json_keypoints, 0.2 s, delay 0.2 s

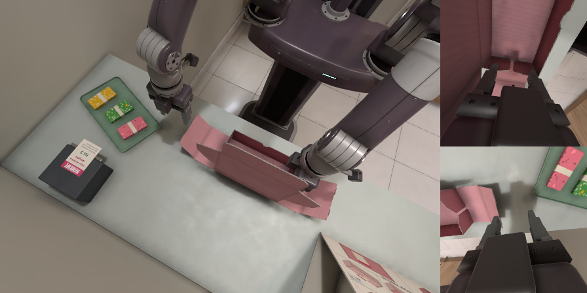R 466 -265 959, 1 1 -100, 7 -100 -1, 60. L 461 103 930, 0 1 -100, -100 -1 0, 67. Base. Camera 687 -45 1488, -35 -12 -93, -47 88 7
{"right": {"points": [464.9, -266.4, 1079.4, 463.4, -225.4, 959.7, 469.3, -305.4, 959.1]}, "left": {"points": [460.5, 101.9, 1049.7, 417.2, 102.3, 929.6, 504.4, 103.3, 929.8]}, "base": [0.0, 0.0, 0.000]}

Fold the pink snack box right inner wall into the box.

{"right": {"points": [469.2, -274.5, 1029.6, 468.6, -235.6, 909.2, 470.3, -315.7, 910.0]}, "left": {"points": [460.7, 101.7, 1043.0, 417.6, 101.4, 922.8, 504.7, 102.4, 923.2]}}
